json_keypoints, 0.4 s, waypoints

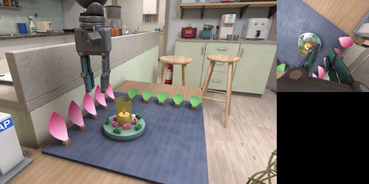R 823 75 177, 1 0 -100, 99 10 1, 28. Base. Camera 652 509 331, 12 -92 -37, -99 -13 1
{"arm": {"points": [821.6, 75.4, 297.1, 799.0, 72.9, 176.8, 846.9, 77.8, 177.4]}, "base": [0.0, 0.0, 0.000]}

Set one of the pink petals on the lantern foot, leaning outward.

{"arm": {"points": [924.4, 133.9, 259.8, 905.8, 137.2, 139.0, 951.8, 129.1, 140.8]}, "base": [-0.1, 0.0, -0.001]}
